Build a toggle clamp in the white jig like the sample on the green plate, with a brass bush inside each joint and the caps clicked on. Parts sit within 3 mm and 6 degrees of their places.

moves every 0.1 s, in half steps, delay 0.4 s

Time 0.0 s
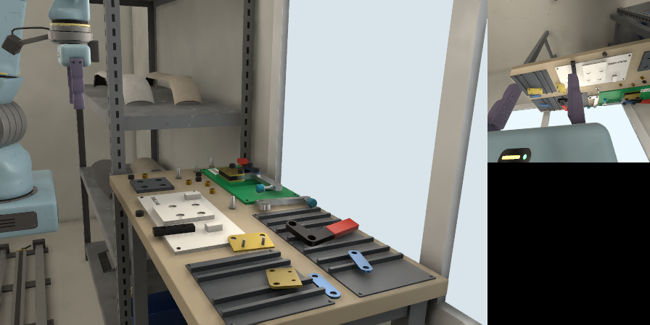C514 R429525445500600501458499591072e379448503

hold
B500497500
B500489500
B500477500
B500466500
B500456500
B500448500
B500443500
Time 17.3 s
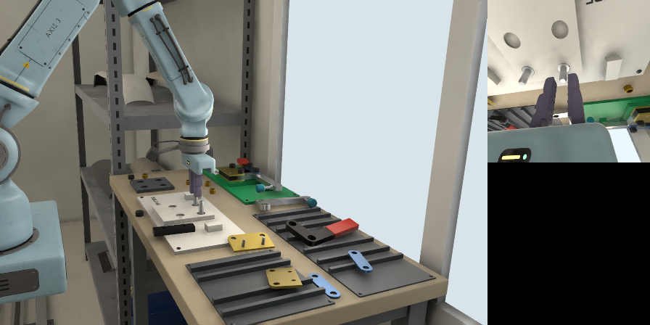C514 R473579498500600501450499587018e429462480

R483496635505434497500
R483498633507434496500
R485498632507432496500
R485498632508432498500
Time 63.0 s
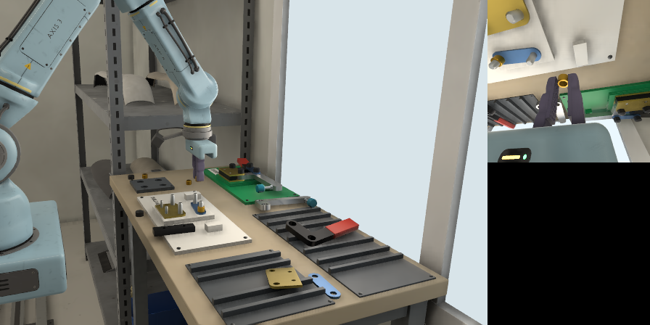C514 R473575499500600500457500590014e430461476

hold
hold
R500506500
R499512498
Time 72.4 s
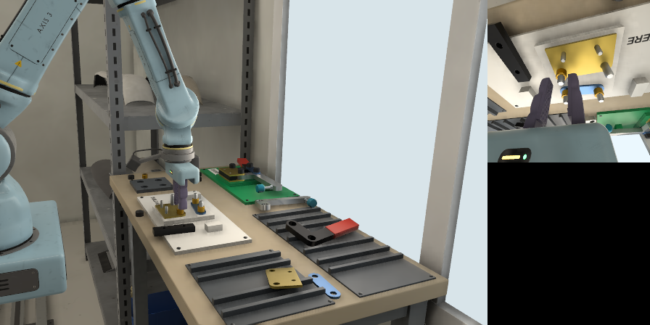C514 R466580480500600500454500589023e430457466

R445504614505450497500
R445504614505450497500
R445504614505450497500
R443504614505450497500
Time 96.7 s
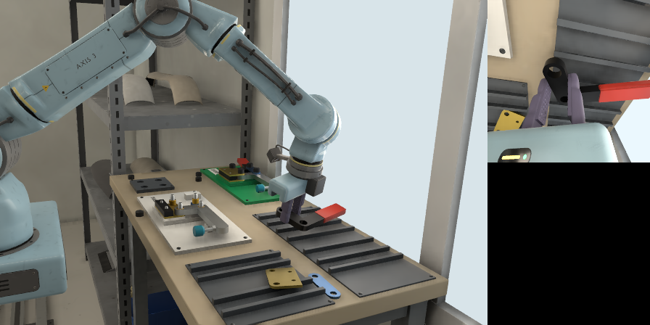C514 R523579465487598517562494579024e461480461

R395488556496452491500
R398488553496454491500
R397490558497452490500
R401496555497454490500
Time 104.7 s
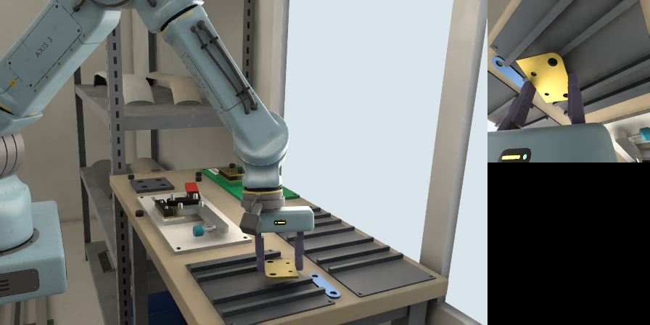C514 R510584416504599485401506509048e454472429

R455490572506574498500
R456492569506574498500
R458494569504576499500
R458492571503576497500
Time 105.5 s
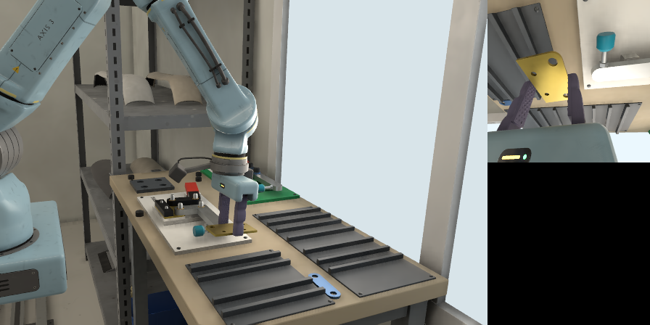C514 R491578446494600494466503594048e444463451

R456492571501576496500
R458494569501574496500
R458494569501576498500
R458498569499574496500
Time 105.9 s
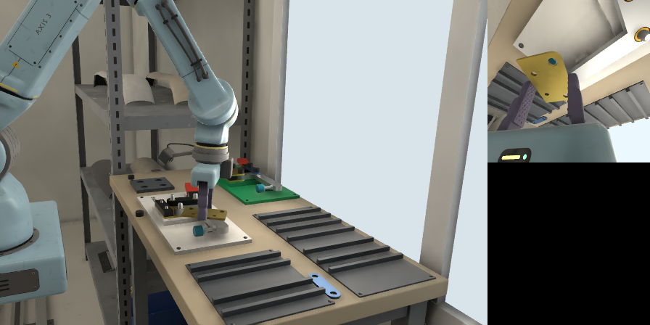C514 R481576461494600499523502597048e436460461

R459506566499572496500
R470516551499560498500
R479524530500546500500
R491518515500524500500
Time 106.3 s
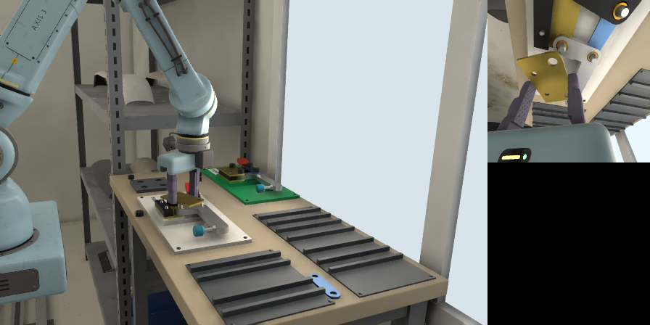C514 R471576478498600501576501565048e427458471

R497506505500508500500
hold
hold
R499502502
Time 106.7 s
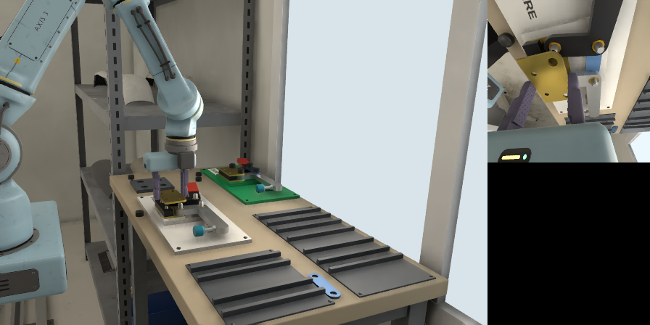C514 R467580484499600501591501541048e424459479

R499506504
R499510502
R500512500
R500512500
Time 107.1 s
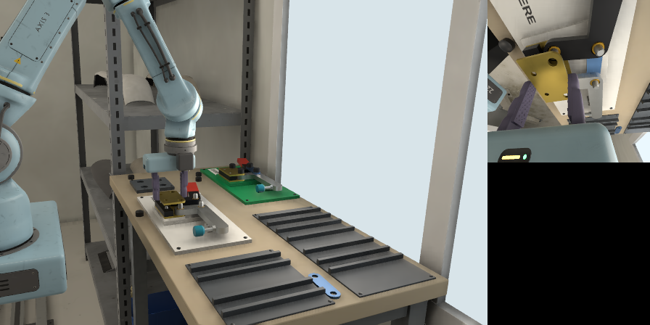C514 R467580484499600501591500541048e425460480

R500512500
R500508500
hold
hold
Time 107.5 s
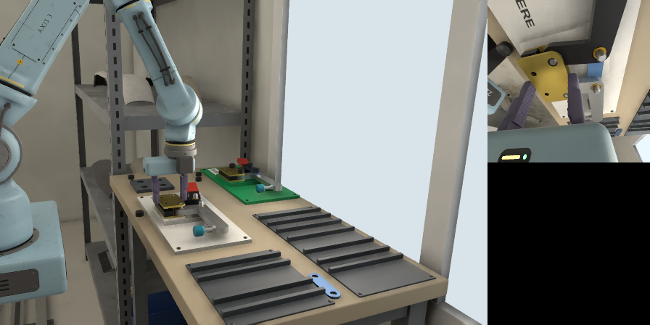C514 R467582484499600501591500541048e426461481

R500502500500500500510
R500502500500500500508
hold
hold
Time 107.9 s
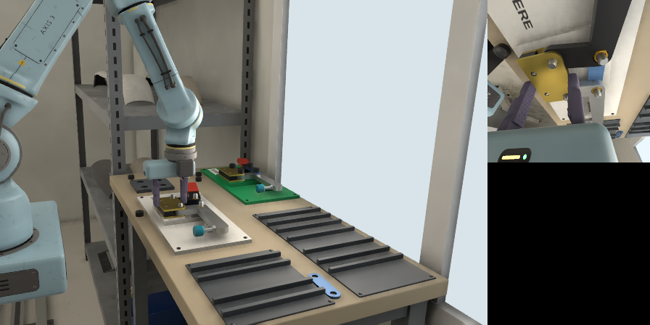C514 R467583484499600501591501541048e427461481

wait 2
R504484499
R511472493
R533470469
R557478442500500500460
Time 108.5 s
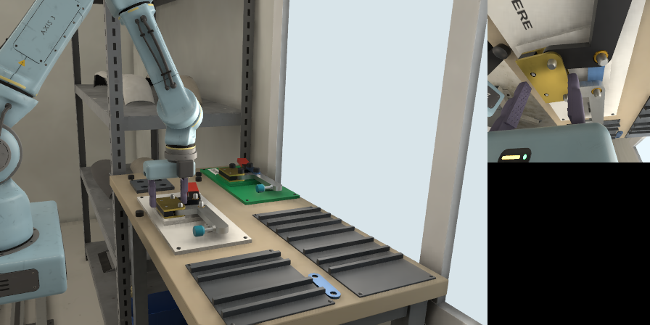C514 R467583484499600501591501541056e428462481

R576488420500502500460
R583498414500502500460
R587504411500502500460
R586506408499500498464
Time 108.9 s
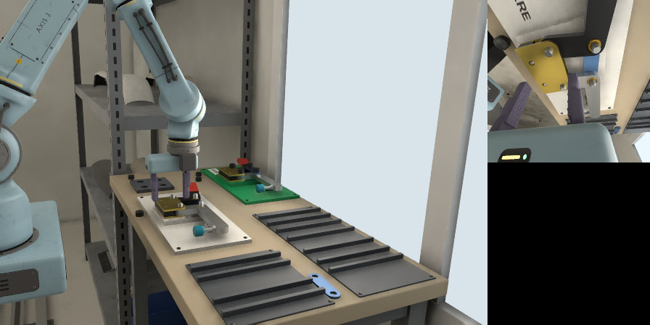C514 R472578480499600501591501541056e428460477

R586506408499500498500
R588508409
R586508410500502500500
R586506410
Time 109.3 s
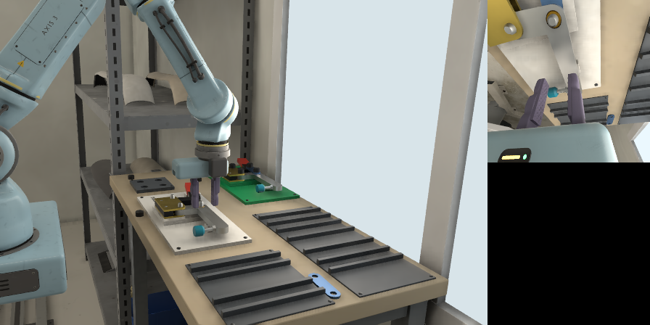C514 R490578462499600501592501540015e441465468

R586506410
R586508410499502498500
R585514412
R577520422
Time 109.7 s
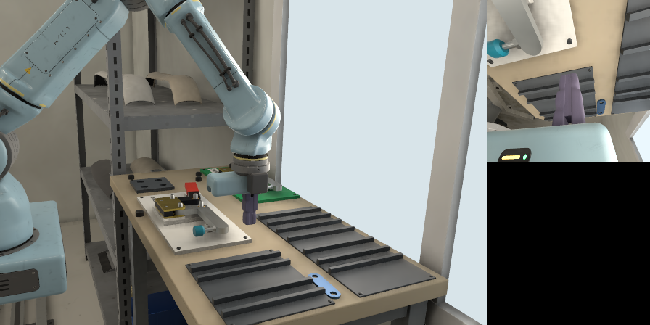C514 R509579442499600501592500539000e455474458

R555528442
R531532467
R513522488
hold
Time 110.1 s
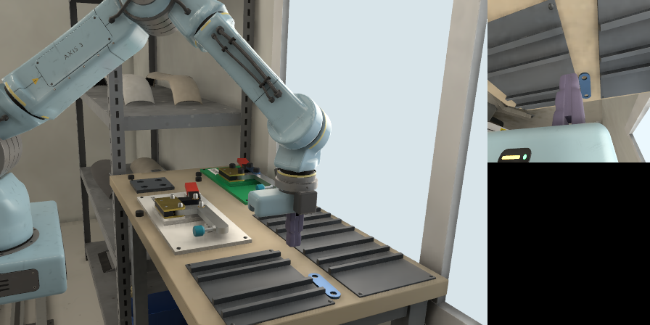C514 R528582423499600501592500538000e467486447

hold
R500500500
R500502500500502500500
R501510502
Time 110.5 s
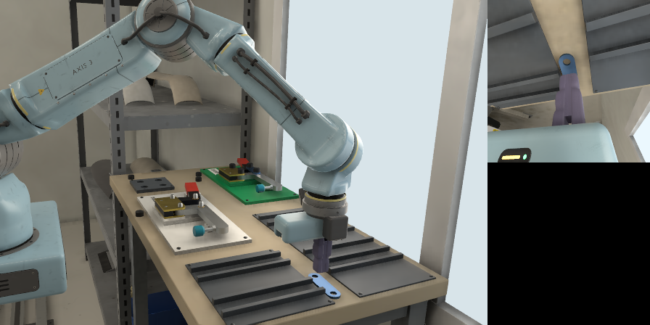C514 R534587416500600501592500538000e471492444

R499520504500504500500
R499524504
R501518502
R500508500
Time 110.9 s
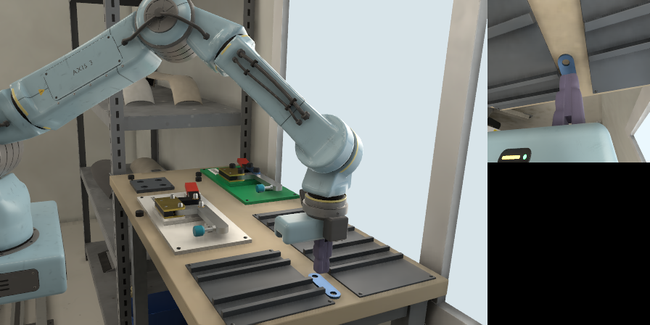C514 R534588417500600501593500538000e472492444

R499504502
R492504517500498500500
R484504535
R480504549500498500500
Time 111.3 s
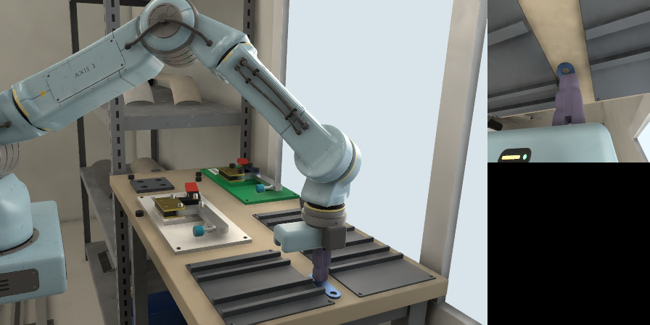C514 R534591417500600501593500536000e473494444

R478504549500498500500
R478504549501496502500
R478504551
R478504549
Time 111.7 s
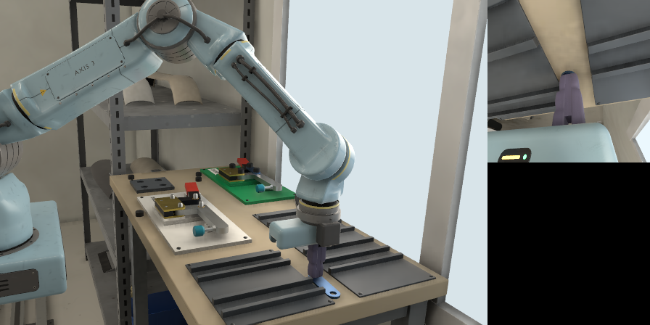C514 R531591423500600501593499537000e471491448

R476502550502498499500
R478502549502496499500
R480502549500496500500
R478502549
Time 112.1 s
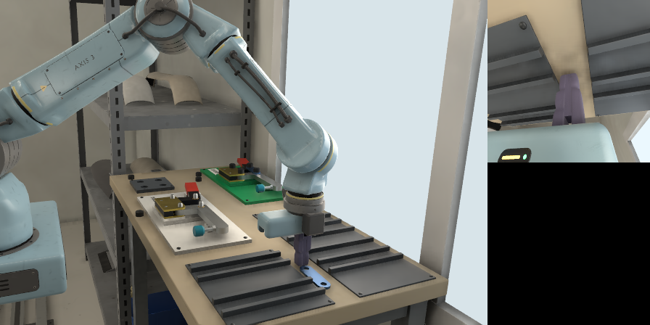C514 R526591433500600501592500539000e468488454

R477502547501498502500
R479502545501496502500
R483502539
R490502525
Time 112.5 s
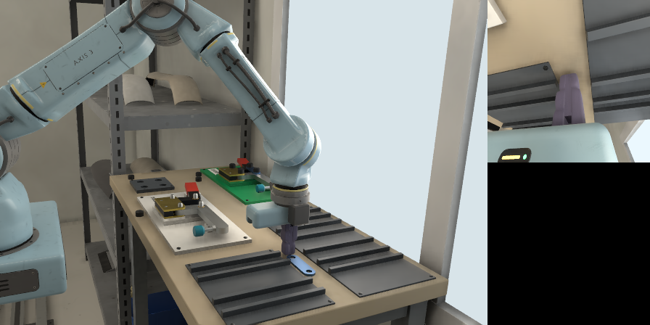C514 R521591445500600501591500541000e464484460

R496502509
hold
hold
R501488498
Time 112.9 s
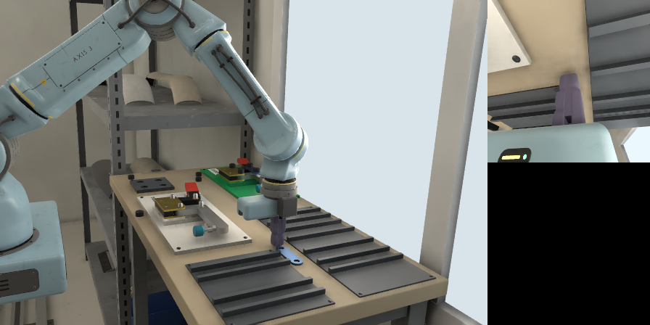C514 R518591451500600501590500543000e462483465

R502476493
R510474477
R521484460
R523490455
R519494460
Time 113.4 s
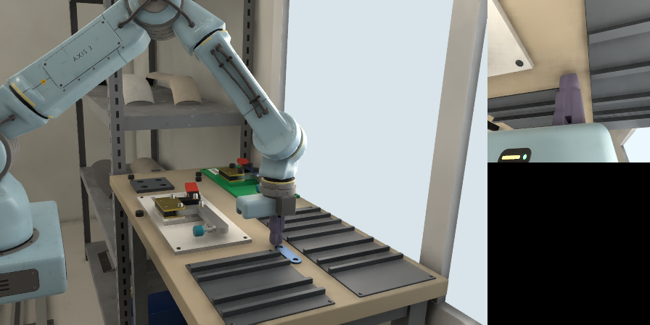C514 R518589451500600501590500543000e461481465

R510496477
R504500491
hold
hold
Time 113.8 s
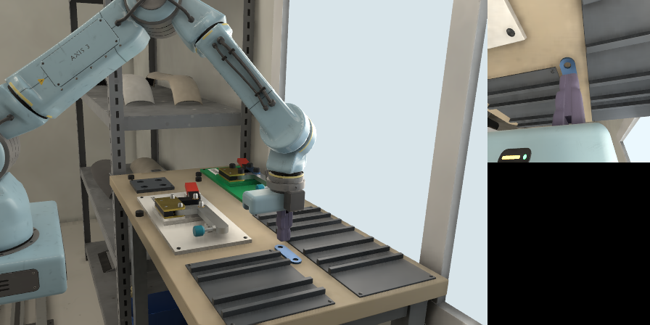C514 R522586443499600501590500543000e463482460

R500516500
R500530500
R500530500
R500520500
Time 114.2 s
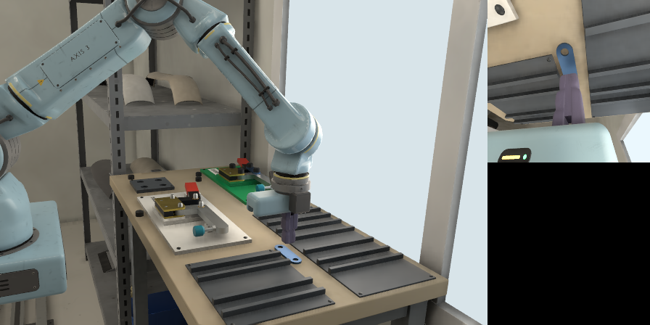C514 R523586441500600501590500543000e463482459

R500512500
R501506502
R495506512
R490506523
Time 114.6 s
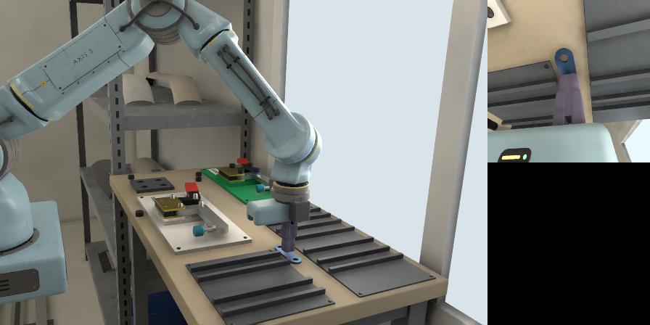C514 R523591441499600501590500543000e465485459

R484506533
R484506533
R484506533
R485506531
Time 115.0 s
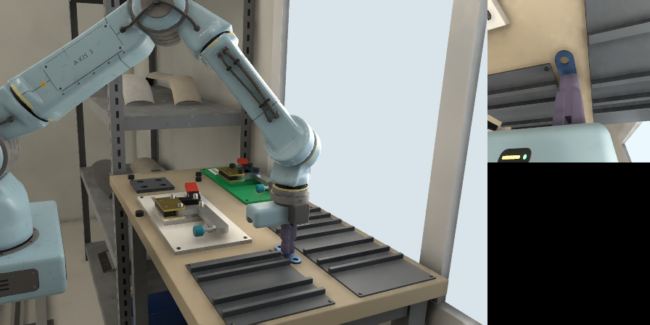C514 R522591443500600501590500543000e464485460

R489506520
hold
hold
R501494504
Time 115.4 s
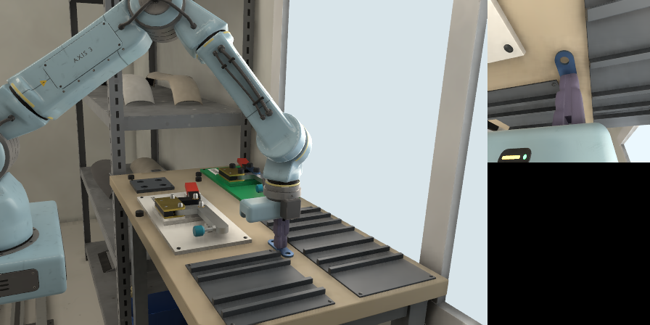C514 R519591449500600501590500543000e462483464

R505484505502502499525
R514478505
R519480503500502500500
hold
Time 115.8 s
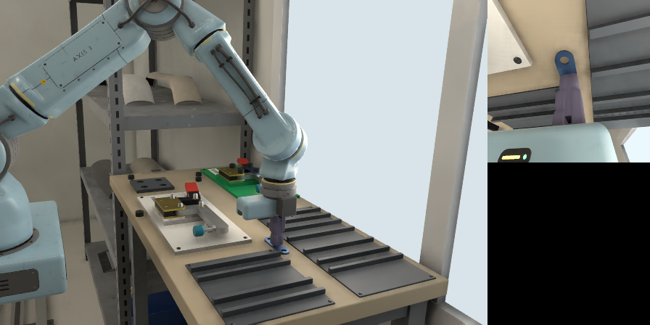C514 R518591451499600501590500543000e462483465

R504498501
hold
hold
R500508500
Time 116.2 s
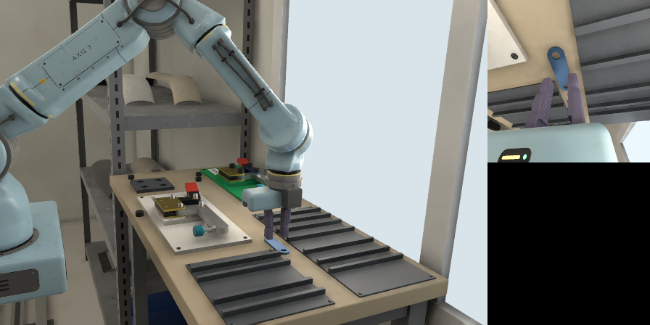C514 R521587452500600501591500541031e461482465

R500518500
R500524500
R500522500
R500514500
hold
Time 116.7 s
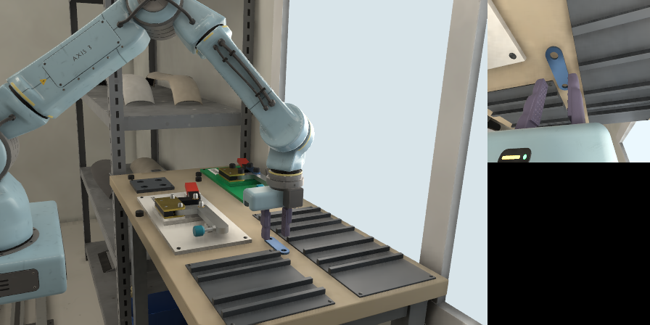C514 R521588452500600501591500541031e462483465

hold
R500500500500500500469
hold
hold
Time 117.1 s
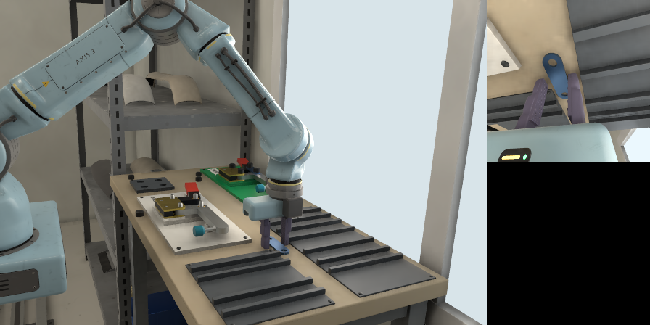C514 R521592452500600501591500541031e464485465

hold
hold
hold
R497480503
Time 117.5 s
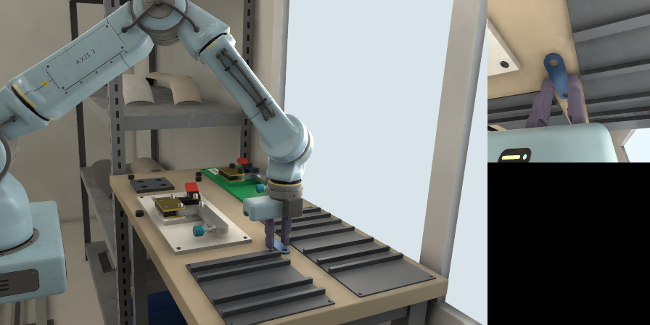C514 R521592452500600501591500541021e464485465

R490460511
R465452532500502500500
R437458553500504500500
R418464573498506501500
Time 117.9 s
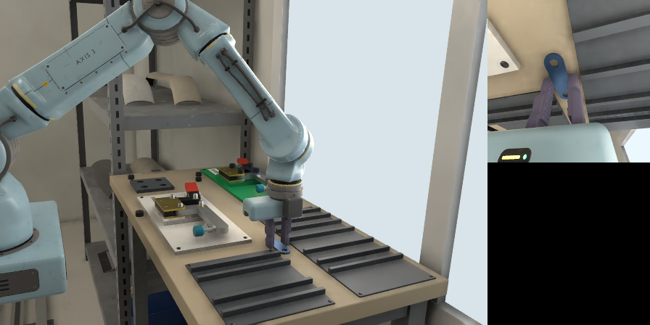C514 R521590452500600501591500541021e463484465

R411470579498506501500
R407476580500506500500
R405478580501506502500
R406484582501506502500
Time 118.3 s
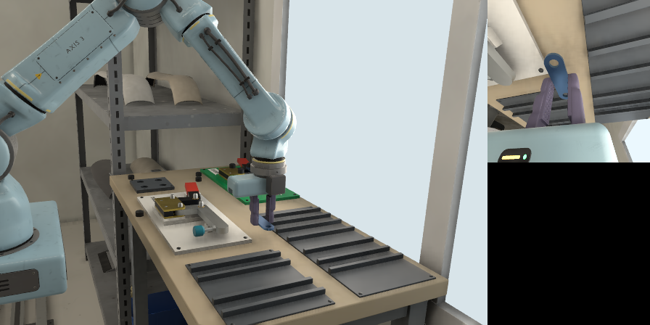C514 R509581462500600501592499539021e451474472

R414494576
R438510555500504500500
R463520532
R483518515
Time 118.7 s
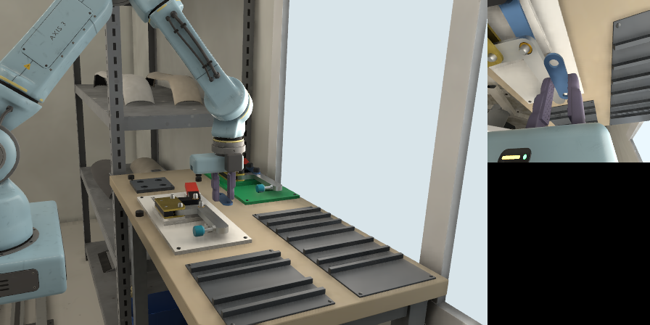C514 R489576480500600501594500535021e434465480

hold
hold
hold
R500504500
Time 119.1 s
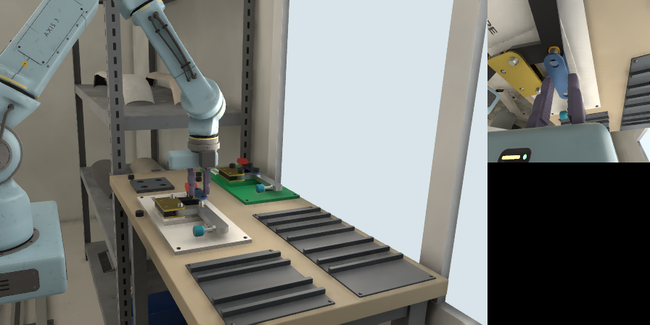C514 R479579488500600501594500533021e429464484

R500512500
R502518499
R502520499
R500514500
hold
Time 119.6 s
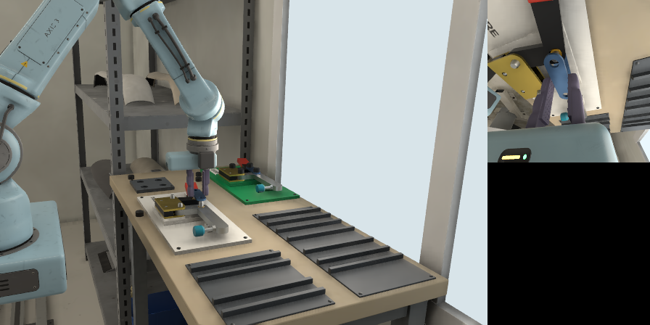C514 R479580488500600501594500533021e430465485

hold
R500502500499500502510
R500502500498500501509
R500500500500500500500
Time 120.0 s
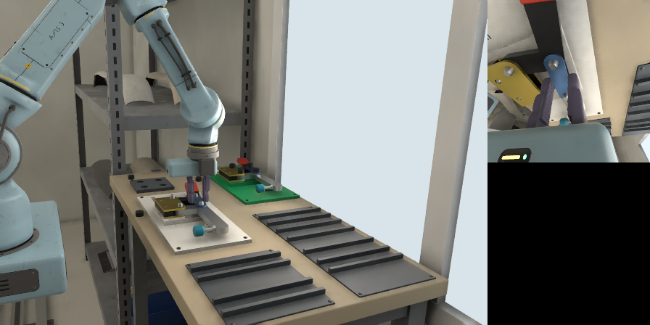C514 R479583488500600501594500533021e432466485

hold
hold
hold
R501486504500498500500
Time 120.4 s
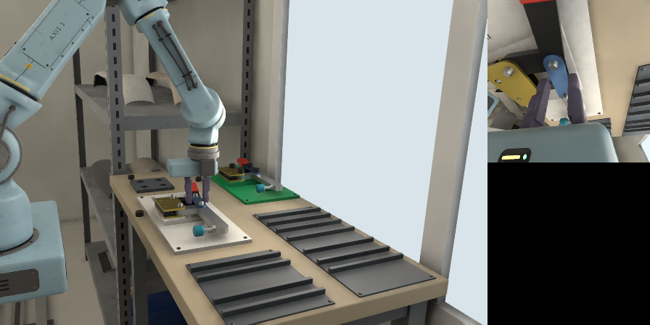C514 R479583488499600500594501533030e432466486

R502472516500490500497
R497468550500474500500
R490476589499460498500
R483488616499450498500
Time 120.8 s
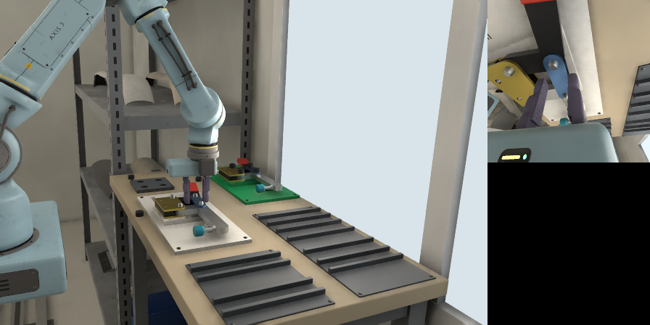C514 R479583488499600500594501533030e431466485

R479500627500446500500
R481504633500444500500
R481506633502442499500
R480504631502442499500
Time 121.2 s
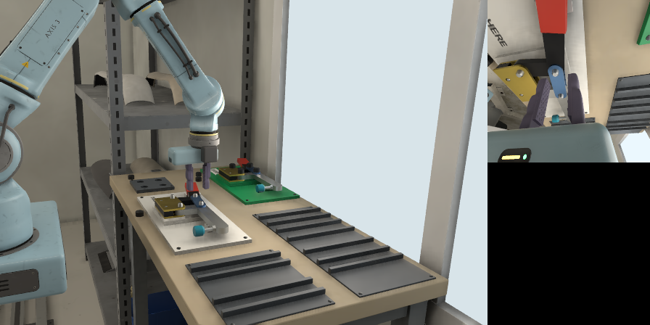C514 R478577502500600500585500553027e425465490

R480506631502444499500
R480512629501444498500
R481518619501446498500
R486526588500458500500
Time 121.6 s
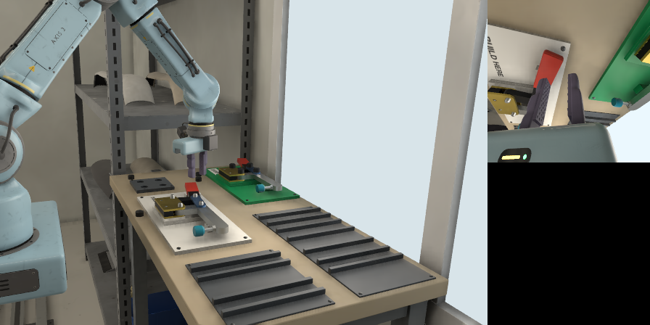C514 R473578530499600500555500584027e424471501

R493532551500474500500
R497522521502488499500
R499508504502496499500
hold
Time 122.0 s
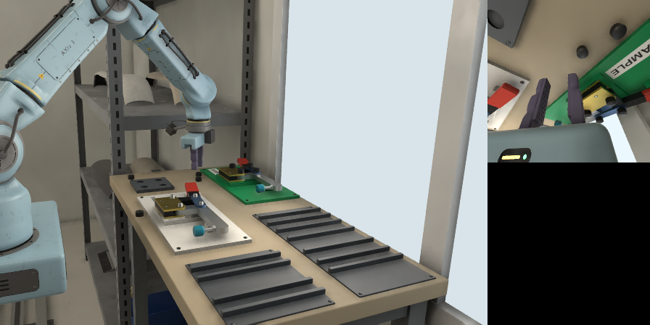C514 R469582558500600500514500599027e425481511

hold
R503512497
R507524496
R505532497
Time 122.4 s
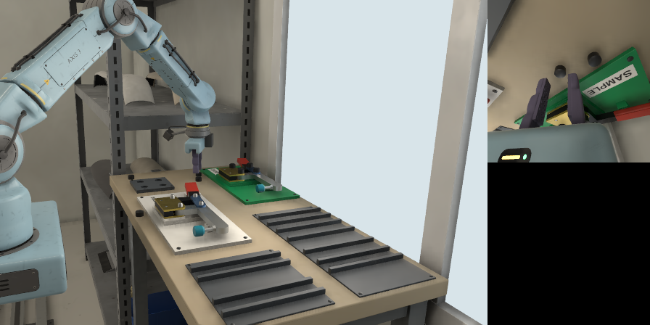C514 R469585561500600501508499600027e426483513

R502532499
R499520498
hold
hold
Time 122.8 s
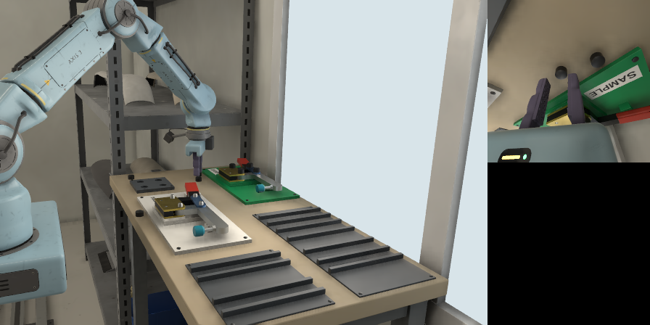C514 R470588560500600501508499600027e427486514

R501500502500500500473
hold
R500500500
hold
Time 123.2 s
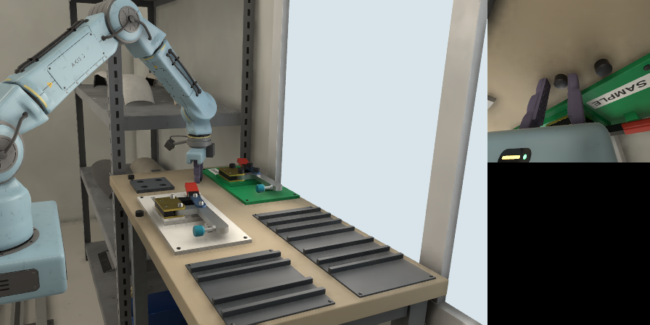C514 R470591560500600501508499600027e428487514

hold
hold
hold
hold
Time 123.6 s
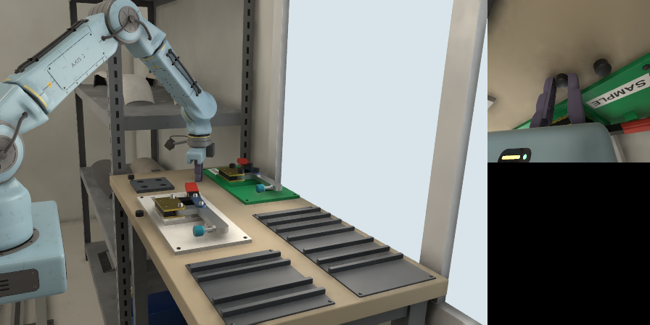C514 R470591560500600501508499600017e428487515

R501482498500498500500
R501462489500496500500
R505456457500490500500
R509462423500486500500
R513470398499482498500
R512478387498478499500
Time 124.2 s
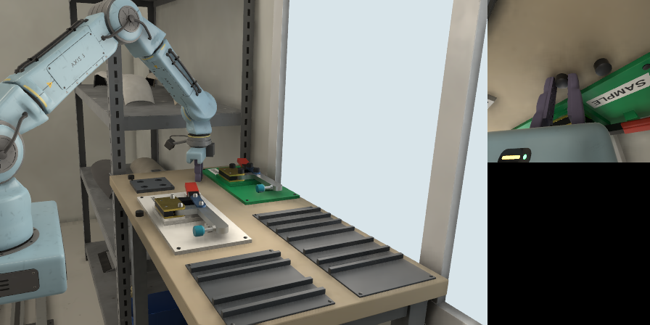C514 R470589560500600501507499600017e427484513

R514484385498478499500
R513484383499478498500
R513484381499478498500
R514484379498478499500
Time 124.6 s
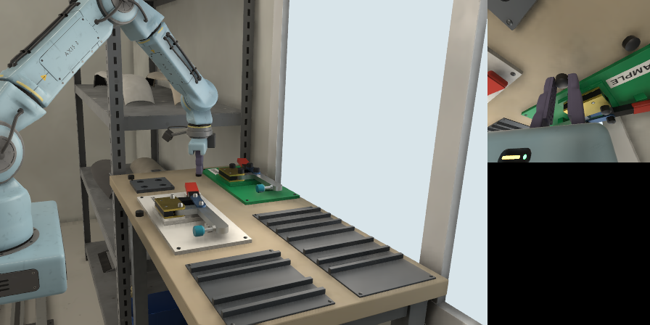C514 R472581542501600501496499600017e428473499

R514486381498478499500
R513488383499478498500
R512494385499480498500
R512500396499482498500
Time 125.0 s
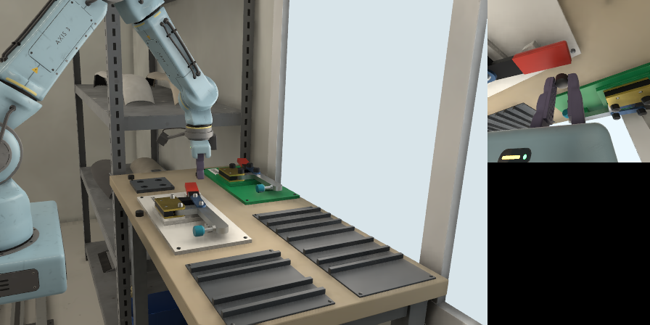C514 R475578517502600501479499598017e430464483

R510512425500486500500
R505522455500490500500
R501518481
hold
